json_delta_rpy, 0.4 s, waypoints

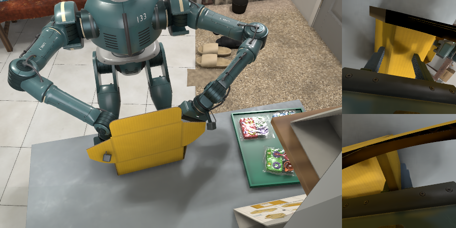R 493 -117 774, 1 0 -100, 7 -100 0, 9. L 471 123 856, 4 -62 -79, 5 -78 62, 62. Base. Camera 1147 -24 1824, -61 11 -79, 19 98 -1

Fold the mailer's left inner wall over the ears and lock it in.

{"right": {"position": {"x": -0.6, "y": 0.3, "z": -3.6}, "rotation": {"roll": 0.1, "pitch": 0.8, "yaw": -0.3}, "grip": 0.00}, "left": {"position": {"x": 0.5, "y": -6.7, "z": -18.4}, "rotation": {"roll": 13.3, "pitch": 0.9, "yaw": 0.2}, "grip": 0.46}, "base": {"forward": 0.1, "left": 0.1, "turn_left": 0.0}}
